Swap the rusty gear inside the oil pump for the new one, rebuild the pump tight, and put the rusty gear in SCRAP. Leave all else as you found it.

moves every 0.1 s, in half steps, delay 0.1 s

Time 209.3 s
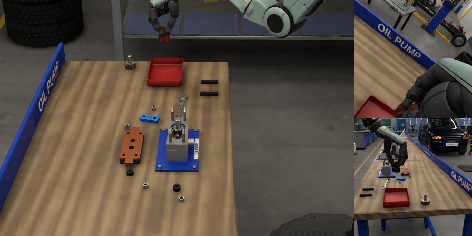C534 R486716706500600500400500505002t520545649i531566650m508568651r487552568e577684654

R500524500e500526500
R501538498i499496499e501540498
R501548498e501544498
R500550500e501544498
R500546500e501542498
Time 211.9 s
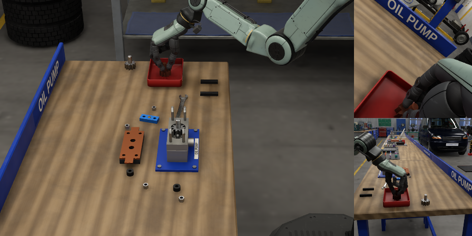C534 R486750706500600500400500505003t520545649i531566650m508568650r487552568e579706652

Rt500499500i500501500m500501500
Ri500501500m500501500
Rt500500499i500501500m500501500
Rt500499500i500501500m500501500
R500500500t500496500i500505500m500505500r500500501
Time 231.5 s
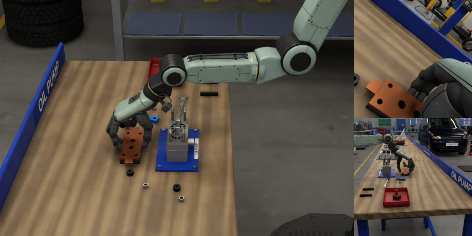C534 R463755598500600500400500506054t520520648i531592650m508592650r487549577e578692613

Ri500492499m500493499r500500497
Rr500500497
Rr500501497
Ri499494499r500501497
R500496500
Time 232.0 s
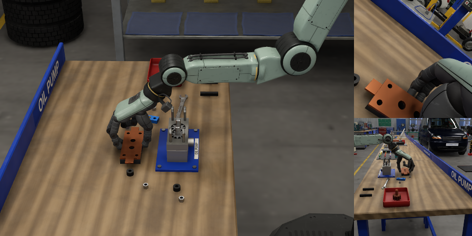C534 R463755598500600500400500506053t519519649i531591650m508592650r487549572e578692613

R500490500t501513498r500501497
R500480500
R500468500
R500454500r500501498
R500436500
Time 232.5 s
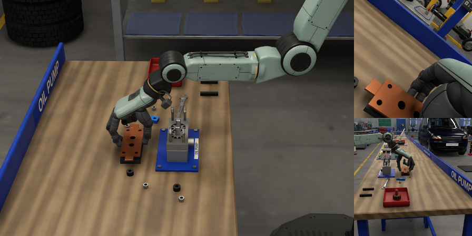C534 R463750599500600500400500506053t519519648i531591650m508592650r487550568e578692613

R500422500
R500412500
R510410500500500500500
R527416497
R552440496
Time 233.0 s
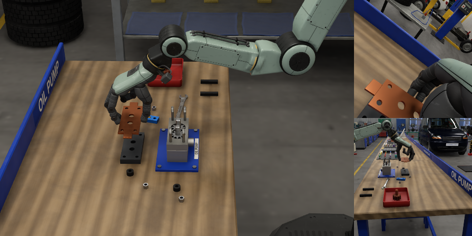C534 R464729598500600500400500506053t519519648i531591650m508592650r487551567e578692612

R577468496
R592490495
R597496496
R590502496
R575512495
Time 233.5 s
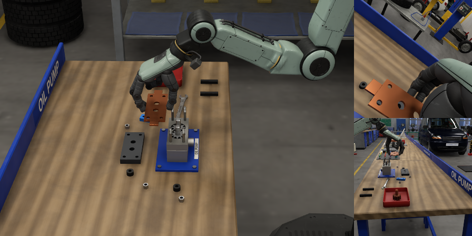C534 R486722597499600500400499506053t519519648i531591650m508592650r487551567e598698614

R554522497
R527528500
R507524500
R500512500
hold
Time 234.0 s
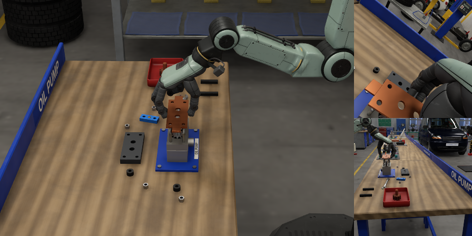C534 R496728597500600500400500506053t519519648i531591650m508592650r487551567e606699615

R502496501500498500500
hold
R500498500
R500500500
R500502500
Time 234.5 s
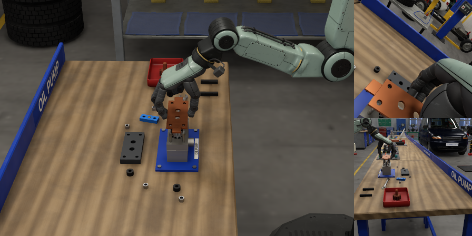C534 R496728597500600500400500505053t519519648i531591650m508592650r487551567e606699615

R501504498
R501504498
R502502501
R502502501
R500504500
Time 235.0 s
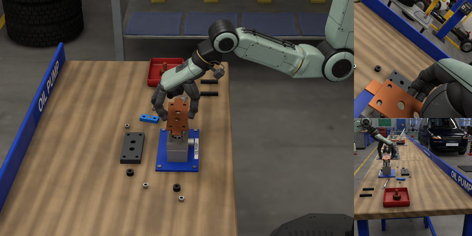C534 R496730597500600500400500505053t519519648i531591650m508592650r487551567e607699616

R500506500
R500504500
hold
hold
hold
R502504501
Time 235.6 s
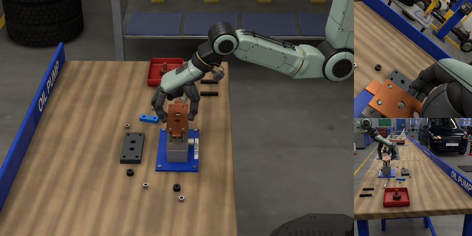C534 R496731596500600500400500505053t519519648i531591650m508592650r487551567e607699616

R502512501
R500514500
R500514500
R500514500
R500514500
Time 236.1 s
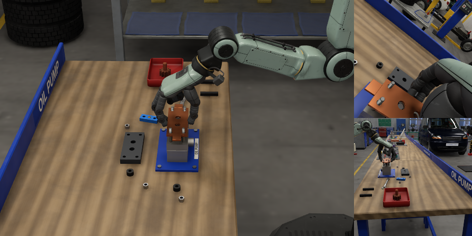C534 R496735597500600500400500505053t519519648i531591650m508592650r487551567e608700616

R500514500
R501514498
R500514500
R500512500
R500514500
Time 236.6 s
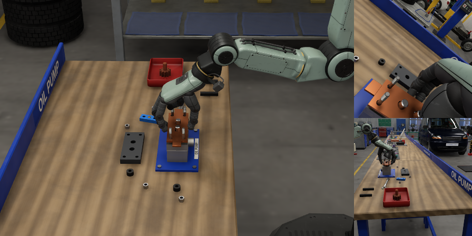C534 R496740597500600500400500505053t519519648i531591650m508592650r487551567e609700616

R500512500
R502506501
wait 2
R500502500t501510499i500495500m499495499
Rt500503500i500498500m500498500
Rt500499500i500501500m500501500
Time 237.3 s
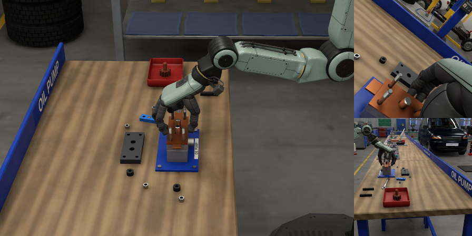C534 R496741597500600500400500505054t519519649i531592650m508592650r487551567e609700616

hold
Ri500501500m500501500
Rt500499500i500501500m500501500
Rt500497500i500503500m500503500
Rt500493500i500506500m500507500r500499504
Rt500495500m500506500
Rt500498500r500498510
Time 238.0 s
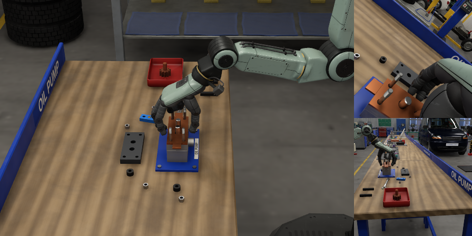C534 R496742597500600500400500505068t519512648i531598650m508599650r487550570e610700616

Rr500498508
R500492500r500499506
R500484500r500500503
R500470500r500500502
R500456500
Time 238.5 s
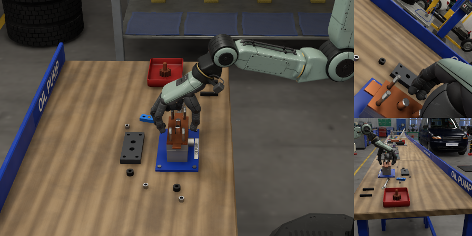C534 R496738597500600500400500505068t519512648i531599650m508600650r487549579e609700616

R498436499
R490426500
R459444502
R422470503
R403490501
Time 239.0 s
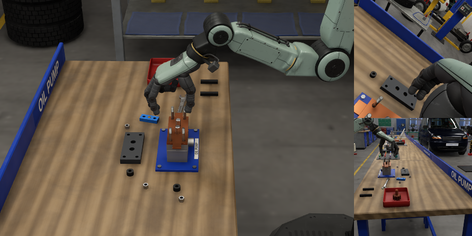C534 R487723597500600500400500505068t519512648i531599650m508600650r487548580e596698614

R399502503
R402512503
R412524503
R443556503
R476584502
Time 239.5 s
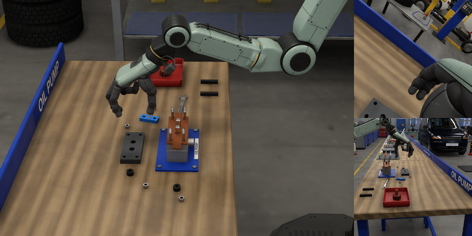C534 R463730598501600500400501505068t519512648i531599650m508600650r487548580e576691612

R497590500
R503580500
R503562500
R503544500
R503522500
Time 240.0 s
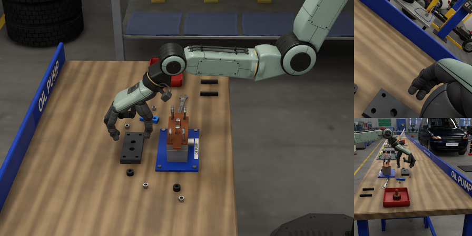C534 R463749598501600500400501505068t519512648i531599650m508600650r487548580e578692612

hold
R500500500
hold
R500502500
R500512503
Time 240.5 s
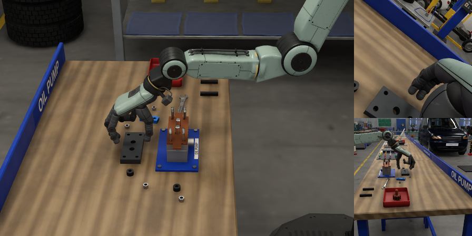C534 R463750598500600500400500505068t519512648i531599650m508600650r487548580e578692612

R501524506
R499528504
R502526501
R500520500
R500514500
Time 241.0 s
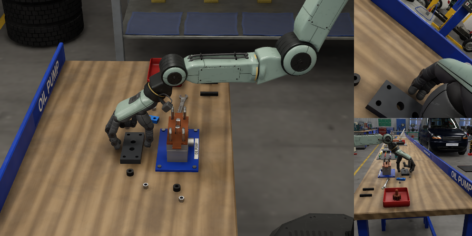C534 R463756598500600500400500505068t519512648i531599650m508600650r487548580e578692613

R500506500
hold
hold
hold
Rt501504500i500496500m500496500
Rt501506500i500495500m500495500
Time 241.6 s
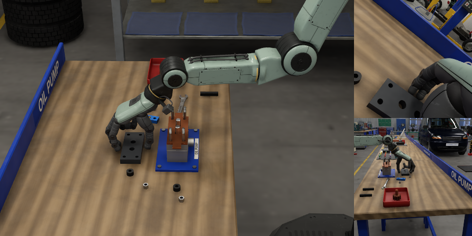C534 R463757598500600500400500505067t519513648i531598650m508600650r487548580e578692613

Ri500495500m500495500
Rt500504500i500495500m500495500
Rt500504500i500495500m500495500
Rt500504500i500499500m500495500
Rt500499500m500495500
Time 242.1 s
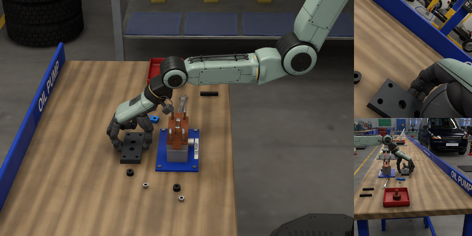C534 R463757598500600500400500505056t520517649i531593650m508592650r487548580e578692613

Rt500503500i500498500m500499500
Rt500508499i499495499m500497499r500500497
Rt501515498i499493499m500495498r500500496
Rm500494498
Rt501515498i500492499m500493498r500500497
Rr500500497
Rm499493499r500500497
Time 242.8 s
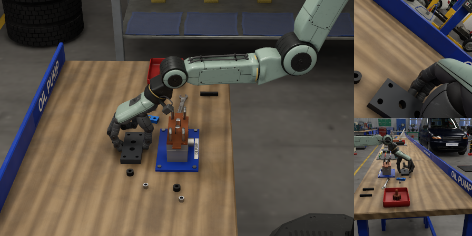C534 R463757598500600500400500505053t520519648i531592650m509592649r487549575e578692613

Ri499492499r500501497
R498498499r500501497
R498492499
R500480500r500501497
R500468500
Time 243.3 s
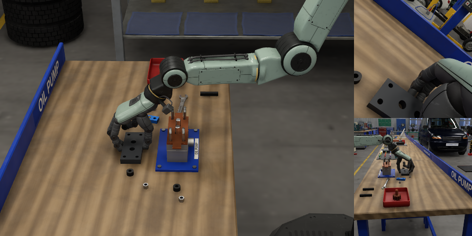C534 R463756598500600500400500505053t520519648i531591650m508591650r487550570e579692613

R500454500
R500438500r499501499
R498422499
R498410499
R504406501
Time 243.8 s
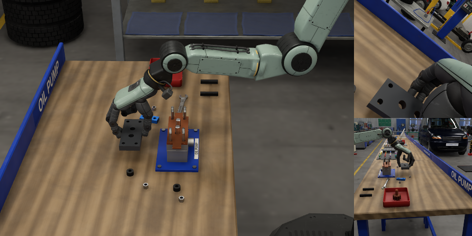C534 R463740598500600500400500505053t520519648i531591650m508591650r486551568e578692612

R517410500
R540430499
R570462496
R590484496
R596494497
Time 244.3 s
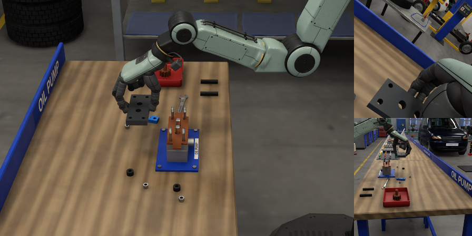C534 R474723598500600500400500505053t520519648i531591650m508591650r486551568e587696613

R588498497
R577504496
R560510496
R536518499
R517516500
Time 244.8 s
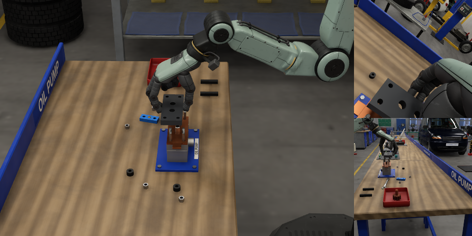C534 R495724597499600500400499505053t520519648i531591650m508591650r486551568e604699615

hold
R501500498
hold
R500498500
R500500500
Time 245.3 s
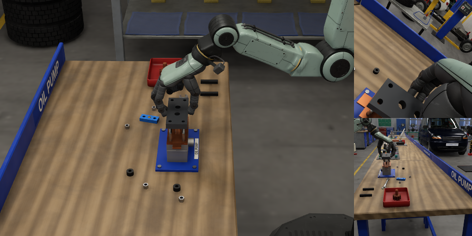C534 R496726597500600500400500505053t520519648i531591650m508591650r486551568e605699615

R500502500
R500504500
R500504500
R501504498
R501504498
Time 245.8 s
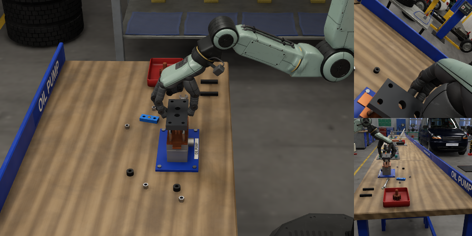C534 R496727596500600500400500505053t520519648i531591650m508591650r486551568e606699615

R500504500
R502504501
R500504500
hold
R500498500
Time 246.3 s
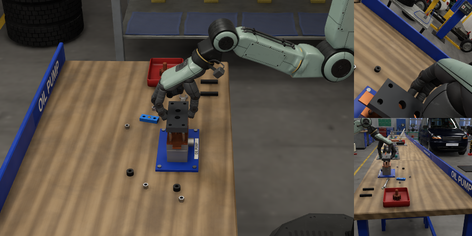C534 R496729596500600500400500505053t519519648i531591650m508591650r486551568e606699615

Rt500515498
hold
R500502500
R500508500
R502514501
R502516501
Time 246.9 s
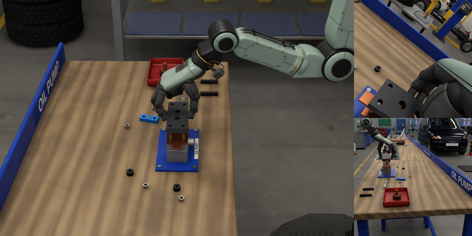C534 R496730596500600500400500505053t519519648i531591650m508591650r486551568e607699616

R500516500
R500516500
R500516500
R500516500
R500514500
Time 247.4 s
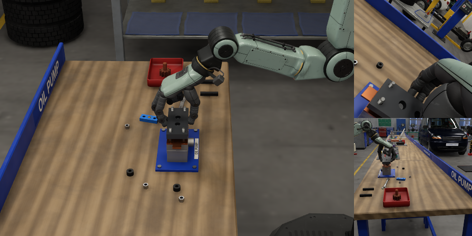C534 R496735596500600500400500505053t519519648i531591650m508591650r486551568e608700616

R500514500
R500510500
R500504500
hold
hold
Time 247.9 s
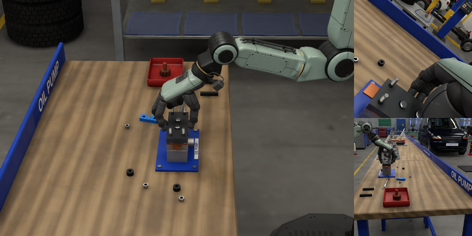C534 R496738596500600500400500505053t519519648i531591650m508591650r486551568e609700616

R500502500t500507499i500496499m500497499
Rt501500500i500499500m500499500
Rt500499500i500501500m500501500
hold
R503502500t500499500i500501500m500501500
Ri500501500m500501500
Rt500496500i500505500m500505500r500500501
Rt500495500i500508500m500508500r500498505
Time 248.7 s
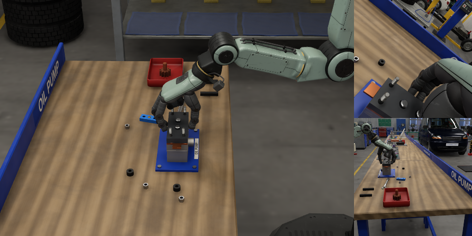C534 R496738596500600500400500505060t519516648i531594650m508595650r486551568e609700616

Rt500496500i500506500m500505500r501499506
Ri500502500r501499507
Rr500499506
Rr500499505
R500496500r500499503
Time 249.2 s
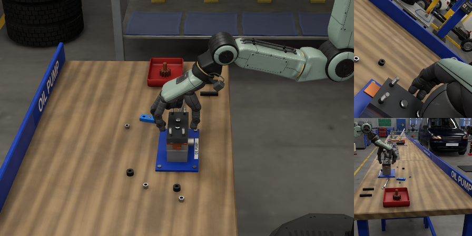C534 R496738596500600500400500505069t519512648i531600650m508600650r486549578e609700616

R500488500
R498480499r500500501
R498472499t501501500
R500476500
hold
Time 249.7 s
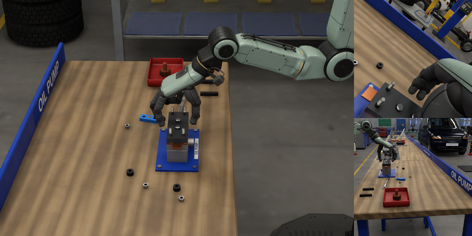C534 R496733596500600500400500505068t519512648i531600650m508600650r486549580e608699616

hold
hold
hold
R500484500t500502500i500498500m500498500
R499468502500498500500t500506500i500495500m500495500
R493454513500490500500t500509500i500492500m500492500
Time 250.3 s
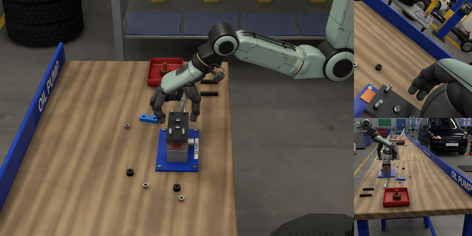C534 R496729596500600500400500504064t520515648i531598650m508598650r486549580e607699616

R488452523500480500500t500510500i500490500m500490500
R476466540500464500500t500511500i500489500m500489500
R469490554500452500500t500509500i500489500m500489500
R466500561498448499500t500508500i500495500m500495500
R464502563500446500500t500502500i500496500m500496500
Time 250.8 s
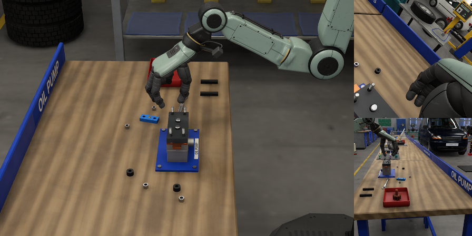C534 R490723608500600500405500469034t520530649i531582650m508582650r486549580e596698619

R463502565500442500500t500502500
R461504568500440500500m500497500
R460504570500440500500t499500500m500499500
R462502566500440500500t500501500i500499500
R464504563502444501500t500501500
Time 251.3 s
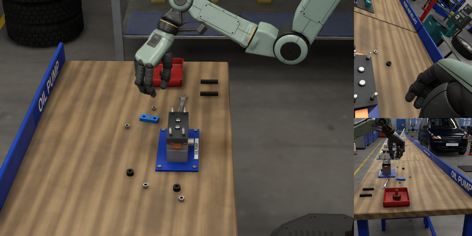C534 R479724626500600499437500422030t519531649i531580650m508580650r486549580e573689630

R469510557502450501500
R472514549500456500500
R479532539501466498500i500501500
R488566521502482501500
R496586505502494501500
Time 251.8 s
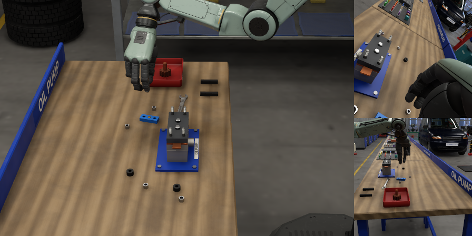C534 R472733638500600499469500405029t520532649i531580650m508580650r486549580e557678640

R503584500
R501568498
R500550500
R499530502
R500514500
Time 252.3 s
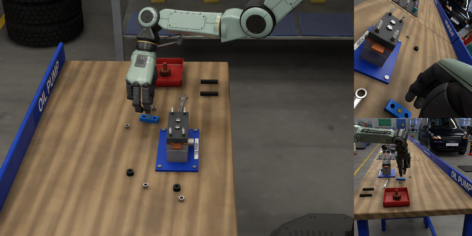C534 R472749638500600500469500405029t520532649i531580650m508580650r486549580e556677640

hold
hold
hold
R503510492
R506520485
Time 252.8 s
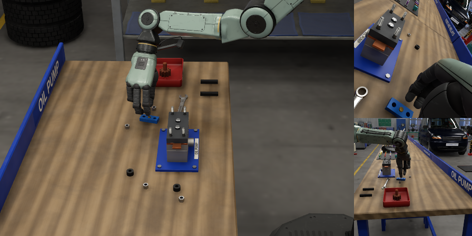C534 R473750638500600500469500405029t520532649i531580650m508580650r486549580e556677640

R507526487
R503526492
R501522498
R500514500
R500508500
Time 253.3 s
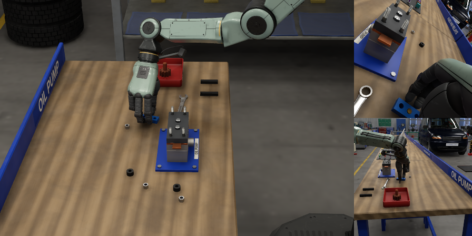C534 R474757636500600500469500405029t520532649i531580650m508580650r486549580e556677639

R500502500
hold
hold
hold
Rt500502500i500498500m500498500
Rt500505500i500495500m500495500
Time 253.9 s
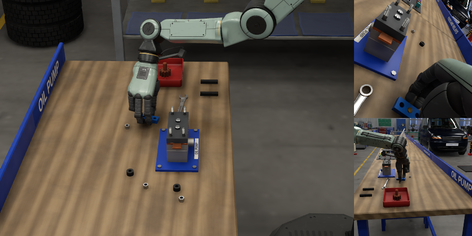C534 R473757636500600500469500405029t520532649i531580650m508579650r486549580e556677639

Rm500495500
Rt500505500i500495500m500495500
Rt499500500i500495500m500494500
Rt500503499i500499499m500499499
Rt500507498i499499499m500498498r500500498
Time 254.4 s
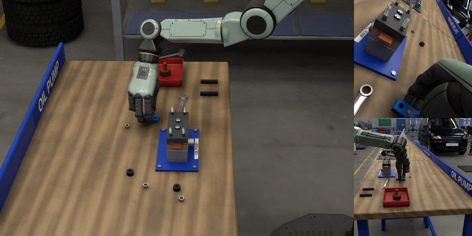C534 R473757636500600500469500405021t520533649i531574650m508573650r486549580e556677639

Rt501511497i499499499r500500496
Rt501509498m500497499
Ri500497499r500500496
Rr500500497
Rr500500497
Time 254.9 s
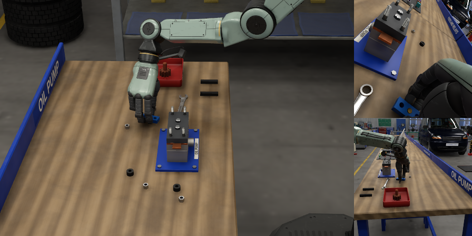C534 R474757636500600500469500405020t520536648i531575650m508575650r487549574e556677639

Rr500501497
hold
R500496500r500501497
R500488500
R500474500r500501497
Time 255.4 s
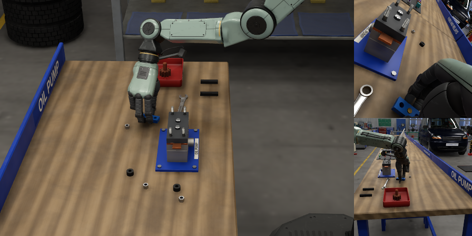C534 R474756636500600500469500405020t520536648i531575650m508575650r486550570e557678639

R500462500
R500446500
R500432500
R500418500
R501408498
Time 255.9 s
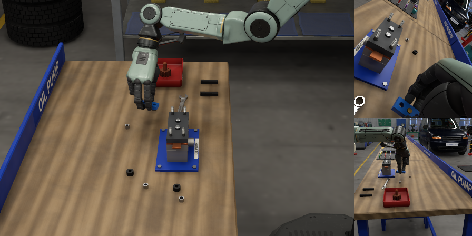C534 R474739636500600500469500405020t520536648i531575650m508575650r486551568e559680638

R509412487498498499500
R522424474498494499500
R540452452500490500500
R555480434501486498500
R564496425500484497500
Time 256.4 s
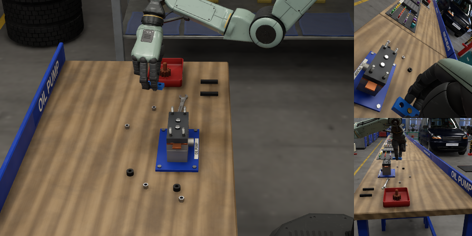C534 R482723626499600501476501403020t520536648i531575650m508575650r486551568e565684633

R563500427498482499500
R555504434498482499500
R547506445498484499500
R533514462498486499500
R518520478500486497500
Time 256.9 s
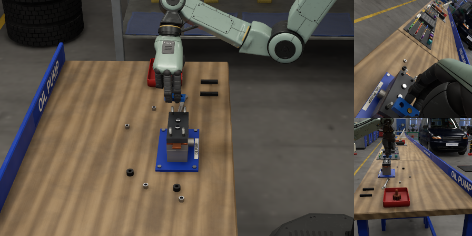C534 R495724610499600501491500400020t520536648i531575650m508575650r486551568e575690626

R507514490500490497500
hold
hold
hold
R500504500498494499500
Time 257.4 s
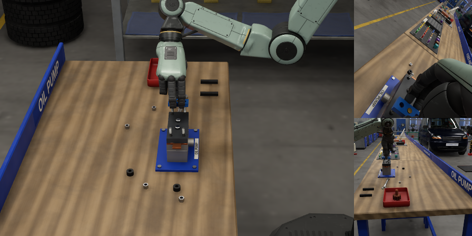C534 R496726609500600500495500400020t520536648i531575650m508575650r486551568e574690625

R500506500498490499500
R500506500500492500500
R500506500
R500506500
R500504500
